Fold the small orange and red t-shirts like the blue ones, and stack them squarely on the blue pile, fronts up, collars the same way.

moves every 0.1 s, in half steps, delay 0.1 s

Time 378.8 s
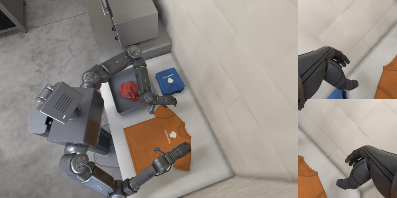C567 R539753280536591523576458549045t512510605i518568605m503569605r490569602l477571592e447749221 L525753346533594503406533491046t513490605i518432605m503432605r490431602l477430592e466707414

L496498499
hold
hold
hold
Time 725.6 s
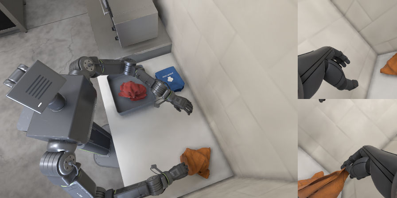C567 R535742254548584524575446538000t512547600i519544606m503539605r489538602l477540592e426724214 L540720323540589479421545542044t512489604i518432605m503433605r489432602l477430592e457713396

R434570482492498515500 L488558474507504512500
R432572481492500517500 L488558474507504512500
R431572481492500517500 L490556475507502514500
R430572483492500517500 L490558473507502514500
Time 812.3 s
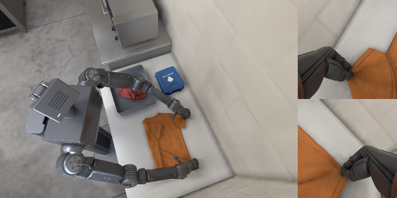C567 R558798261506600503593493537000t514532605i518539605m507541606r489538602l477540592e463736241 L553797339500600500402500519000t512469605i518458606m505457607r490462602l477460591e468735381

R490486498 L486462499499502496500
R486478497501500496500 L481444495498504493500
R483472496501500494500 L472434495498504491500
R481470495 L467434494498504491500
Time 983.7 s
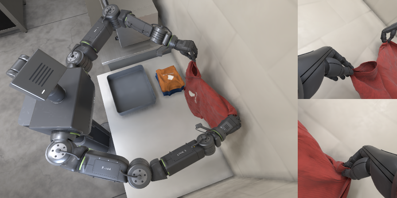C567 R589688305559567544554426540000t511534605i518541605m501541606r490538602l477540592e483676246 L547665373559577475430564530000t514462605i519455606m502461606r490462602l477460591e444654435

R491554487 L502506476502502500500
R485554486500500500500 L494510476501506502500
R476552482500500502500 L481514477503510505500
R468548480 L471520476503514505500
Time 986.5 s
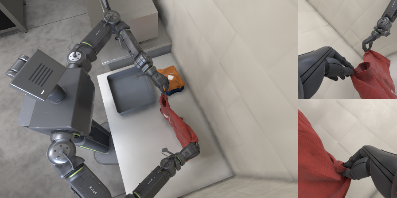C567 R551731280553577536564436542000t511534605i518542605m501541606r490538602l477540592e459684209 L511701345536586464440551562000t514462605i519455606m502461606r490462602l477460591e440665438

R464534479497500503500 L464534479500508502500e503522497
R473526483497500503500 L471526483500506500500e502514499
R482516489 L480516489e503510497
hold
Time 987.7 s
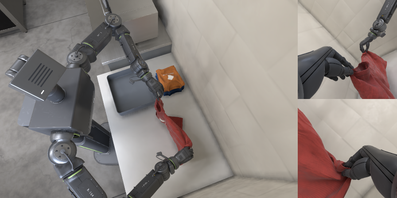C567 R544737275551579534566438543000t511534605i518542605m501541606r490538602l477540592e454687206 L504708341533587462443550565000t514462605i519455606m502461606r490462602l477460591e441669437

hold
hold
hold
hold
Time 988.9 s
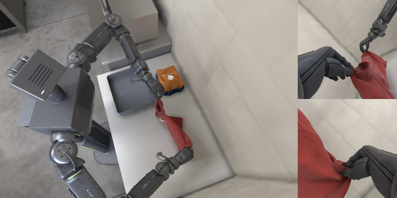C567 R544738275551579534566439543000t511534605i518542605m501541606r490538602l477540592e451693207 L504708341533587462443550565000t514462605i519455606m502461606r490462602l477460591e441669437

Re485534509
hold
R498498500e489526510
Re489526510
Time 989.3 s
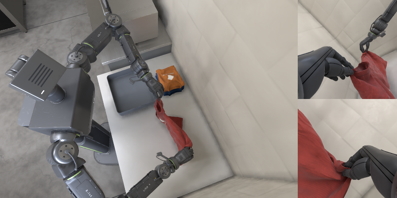C567 R544737275551579534566439543000t511534605i518542605m501541606r490538602l477540592e449697207 L504708341533587462443550565000t514462605i519455606m502461606r490462602l477460591e441669437

hold
Re489528512
hold
Re484534515
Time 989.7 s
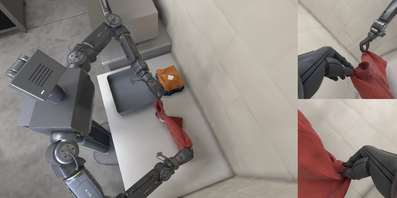C567 R544737275551579534566438543000t511534605i518542605m501541606r490538602l477540592e447700208 L504708341533587462443550565000t514462605i519455606m502461606r490462602l477460591e441669437

hold
hold
Re493518511
hold
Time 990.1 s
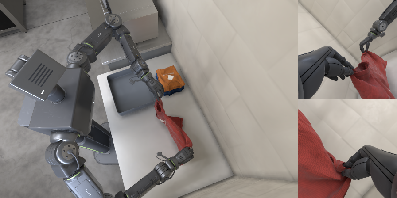C567 R544737275551579534566439543000t511534605i518542605m501541606r490538602l477540592e445704210 L504708341533587462443550565000t514462605i519455606m502461606r490462602l477460591e441669437

R498500501500502500500
hold
R498498500
hold
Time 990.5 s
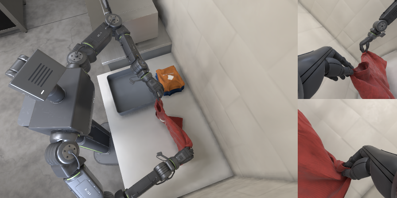C567 R544737275551579534566438543000t511534605i518542605m501541606r490538602l477540592e444707211 L504708341533587462443550565000t514462605i519455606m502461606r490462602l477460591e441669437

hold
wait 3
R491498496 L491504496
R482500491498500501500 L482510491500502500500
R469502482 L469518484
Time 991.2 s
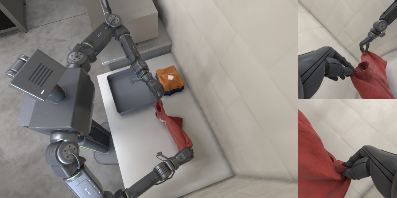C567 R544737275551579534566438543000t511534605i518542605m501541606r490538602l477540592e444707211 L504708341533587462443550565000t514462605i519455606m502461606r490462602l477460591e441669437

R460504478497500503500 L460526478499504498500
R455506473497500503500 L455530475499504498500
R453508472497500505500 L453534474499506498500
R451512472497502505500 L453534474496506499500
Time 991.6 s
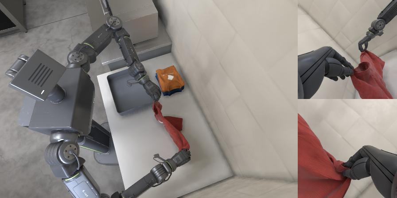C567 R539738271550580532567440544000t511534605i518542605m501541606r490538602l477540592e438706207 L498712337533586461444551566000t514462605i519455606m502461606r490462602l477460591e440675437

R453514472497502505500 L453536474496506499500
R451516472497502505500 L453536474
R453516472497500505500 L453536474499506498500
R453516472497500505500 L453536474
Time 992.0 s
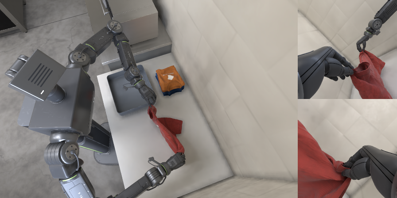C567 R532740267548582531569443544000t511534605i518542605m501541606r490538602l477540592e433706205 L492717334532585459447552567000t514462605i519455606m502461606r490462602l477460591e439680436

R453518472497500505500 L455538473
R453522472497502505500 L455538473
R453526472497502505500 L455538473
R455530475497502505500 L455538475
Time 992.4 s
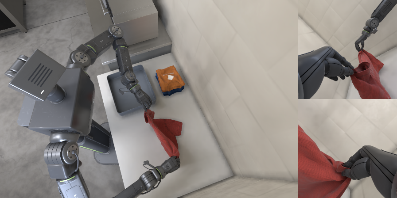C567 R524744262546584529571446545000t511534605i518542605m501541606r490538602l477540592e425703201 L485724329532585459448553568000t514462605i519455606m502461606r490462602l477460591e438688434

R455534475497502505500 L455540475
R456536477497502505500 L459540475500498500500
R458538477497502505500 L459538475e492544482
R460540478497502505500 L460538478e490542481
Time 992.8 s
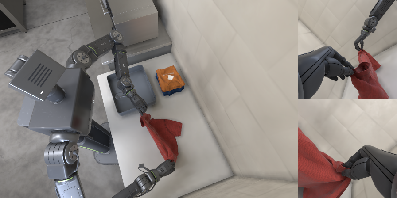C567 R518749258544586527573449545000t511534605i518542605m501541606r490538602l477540592e420703199 L478730325533585459448553567000t514462605i519455606m502461606r490462602l477460591e436696431

R460542478497502505500 L460538478500498500500e490540481
R458542477497502505500 L460538478e486542480
R458542477497502505500 L461538476e485542478
R458544477 L461538476500498500500e483542477
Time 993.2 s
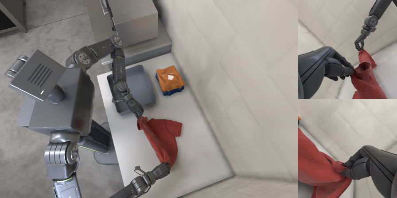C567 R512756254542587525575451545000t511534605i518542605m501541606r490538602l477540592e415703198 L473736321533585459447553567000t514462605i519455606m502461606r490462602l477460591e434702428

R458544477497502505500 L461538476e483542477
R460542478497502505500 L460538478498498500500e481540477
R460542478497502505500 L462540478500496500500
R460542478496502507500 L462540478
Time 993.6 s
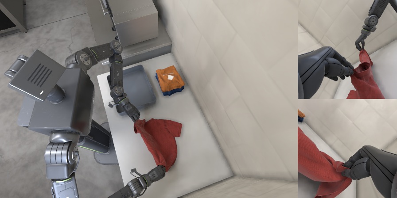C567 R506762251540589524577454545000t511534605i518542605m501541606r490538602l477540592e412702198 L467742318533585459447553566000t514462605i519455606m502461606r490462602l477460591e432707426

R458542477496502507500 L461540476500496500500
R458540477494502507500 L461540476500496500500
R458540477494502507500 L463540476500496500500
R460542478494502509500 L462538478500494500500
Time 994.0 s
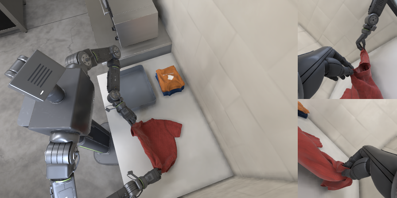C567 R499769247537591521579458545000t511534605i518542605m501541606r490538602l477540592e408702198 L461749314534585460445553565000t514462605i519455606m502461606r490462602l477460591e427715420

R460544478496502509500 L464538479
R462542478496502509500 L464538479500494500500
R462544478496504507500 L466538479
R462544478494504507500 L465536481500496500500
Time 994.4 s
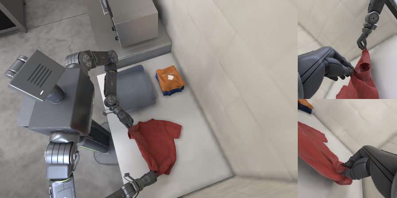C567 R494775244533592519581462545000t511534605i518542605m501541606r490538602l477540592e407702198 L457754310535585461443553563000t514462605i519455606m502461606r490462602l477460591e423719417

R464544481494504509500 L467534482500496500500
R464546481493502511500 L469532484500494500500
R465546481493502511500 L471530483
R467548482493502511500 L473530483500496500500e479520476
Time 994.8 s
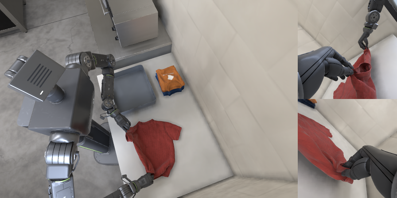C567 R488783240529594516583467544000t511534605i518542605m501541606r490538602l477540592e404703198 L452760307536585462442553562000t514462605i519455606m502461606r490462602l477460591e419723413

R469548484493502511500 L473528483500496500500e483518477
R472542487495502511500 L476524488e486514480
R478532488496502509500 L482518491500496500500
R485520494 L489512495
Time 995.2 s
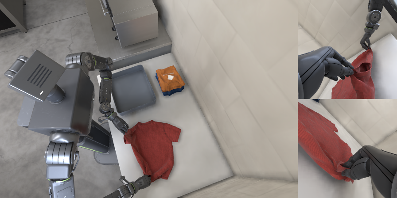C567 R484790237524596512585473544000t511534605i518542605m501541606r490538602l477540592e404704199 L448765305537585463440553561000t514462605i519455606m502461606r490462602l477460591e415726410

hold
L496502501
hold
hold
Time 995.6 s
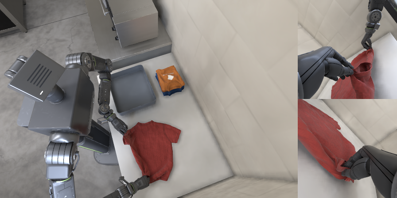C567 R482793236521597511586476544000t511534605i518542605m501541606r490538602l477540592e404705199 L447766304538585463440553560000t514462605i519455606m502461606r490462602l477460591e414727409

hold
hold
hold
R500500502 L500500502
hold
hold
R500498502
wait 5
Re495504503
hold
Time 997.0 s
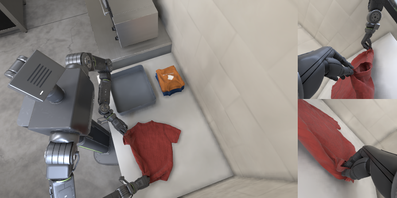C567 R482793236521597511586476544000t511534605i518542605m501541606r490538602l477540592e404705199 L447766304538585463440553560000t514462605i519455606m502461606r490462602l477460591e414727409

Re493506504
hold
Re493504504
Re493506504
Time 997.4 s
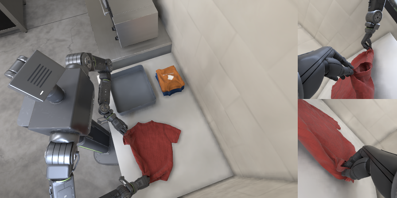C567 R482793236522597511586476544000t511534605i518542605m501541606r490538602l477540592e404705200 L447766304538585463440553560000t514462605i519455606m502461606r490462602l477460591e414727409

Re492506506
Re490508508
Re485512511
Re480516514
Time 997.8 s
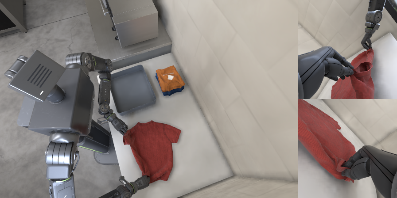C567 R482793236522597511586476544000t511534605i518542605m501541606r490538602l477540592e403705200 L447766304538585463440553560000t514462605i519455606m502461606r490462602l477460591e414727409

Re472524522
Re457536535
R496502501e439556555
R495506495e437560563
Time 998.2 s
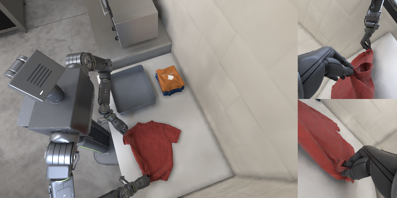C567 R483792238524596513585473545000t511534605i518542605m501541606r490538602l477540592e402707201 L447766304538585463440553560000t514462605i519455606m502461606r490462602l477460591e414727409

Re450548552
L499498504
hold
hold
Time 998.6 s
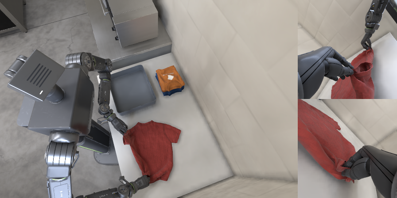C567 R482793237522597512586475544000t511534605i518542605m501541606r490538602l477540592e394714209 L447766304538585463440553560000t514462605i519455606m502461606r490462602l477460591e414727409

R498500500
hold
hold
R503492505 L505490505498502500500
R508484510500500498500 L514478512
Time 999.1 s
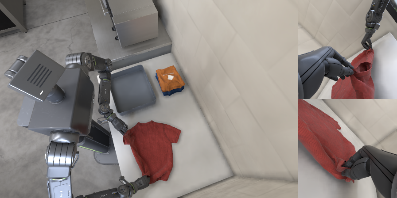C567 R482793236522597511586476544000t511534605i518542605m501541606r490538602l477540592e393715209 L447766304538585463440553560000t514462605i519455606m502461606r490462602l477460591e414727409

R517472516501498494500 L524462518500506500500
R521464522504498493500 L534450523500506500500
R525460525504498493500 L539440526500508500500
R527458525504498493500 L541438526500508500500
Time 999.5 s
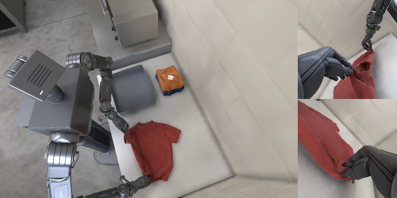C567 R485789238524596512586473544000t511534605i518542605m501541606r490538602l477540592e394714208 L451761307537585462441553561000t514462605i519455606m502461606r490462602l477460591e418724413

R527456525504500493500 L543438527500508500500e549460535
R529456526504500493500 L543438525500508500500e552458533
R529454526504500493500 L543436525500508500500e552454533
R531454526504498493500 L543436525498508500500e550450533
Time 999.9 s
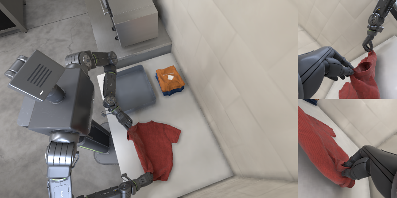C567 R488783242527595514584470544000t511534605i518542605m501541606r490538602l477540592e395714209 L457752310535585461444553564000t514462605i519455606m502461606r490462602l477460591e424719417

R528454528504498493500 L546434524498508500500e548448530
R528454528504498491500 L546436524500508498500
R528454528504500491500 L546436524500508498500
R531454526504500491500 L544436521
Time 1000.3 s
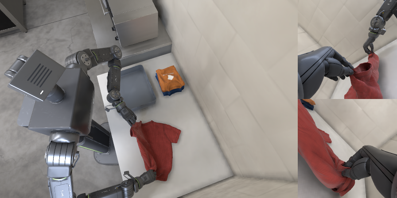C567 R494776246531594517583465544000t511534605i518542605m501541606r490538602l477540592e396717211 L465741314533585459447553566000t514462605i519455606m502461606r490462602l477460591e433709423

R531454526504500493500 L544436521500504500500
R531452524504500493500 L544436521
R531452524504500491500 L545434519
R534452523504500491500e518512511 L545434517502498500500
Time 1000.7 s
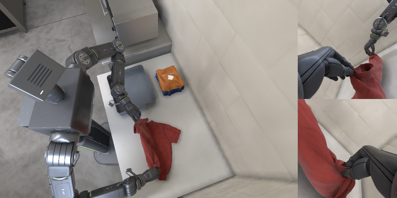C567 R499769250535592519581461543000t511534605i518542605m501541606r490538602l477540592e397720214 L472731317532585458448553567000t514462605i519455606m502461606r490462602l477460591e439701426

R534454521504500491500e523512508 L546436515
R534454521504500491500e525512508 L544436515
R536454519504500491500 L546438515502498500500
R536454519504500491500 L546436515
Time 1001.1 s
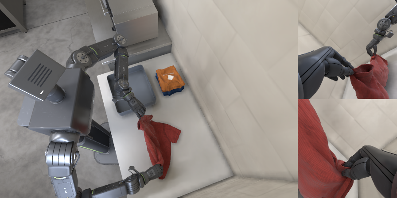C567 R505762254539590521579456542000t511534605i518542605m501541606r490538602l477540592e400722215 L480722319532586459447552567000t514462605i519455606m502461606r490462602l477460591e444693428

R538452520504500491500e527520525 L548436514501498502500
R540452520504500491500e529526534 L548436514
R540452520504500491500e531526534 L551436512
R543452519504500491500 L550438514502498500500
